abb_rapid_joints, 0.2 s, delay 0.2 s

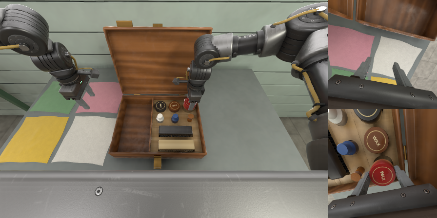R joints 98 18 -112 103 -69 3 85, 497 -136 109, 0 0 -100, 100 -1 0, 64. L joints 120 46 -123 124 -70 11 73, 441 324 204, 0 0 -100, -100 1 0, 58. Torso joints 751. Base. Head 0 57. Camera 120 -1 633, 54 0 -84, 0 -100 0
T_ROB_R: MoveAbsJ [98.1,17.8,-112.2,103.2,-69.0,3.1,84.9], vmax, fine, tool0;
T_ROB_R: g_MoveTo 63.7;
T_ROB_L: MoveAbsJ [119.5,46.4,-122.7,123.9,-70.5,10.7,73.0], vmax, fine, tool0;
T_ROB_L: g_MoveTo 58.3;
Set_torso [750.5];
Set_base [0.0,0.0,0.0];
Set_head [0.0,57.2];

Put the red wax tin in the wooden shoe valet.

T_ROB_R: MoveAbsJ [97.3,17.7,-112.4,102.8,-68.7,2.4,84.5], vmax, fine, tool0;
T_ROB_R: g_MoveTo 53.7;
T_ROB_L: MoveAbsJ [119.5,46.5,-122.7,123.8,-70.5,10.7,73.0], vmax, fine, tool0;
Set_base [0.1,0.0,0.0];
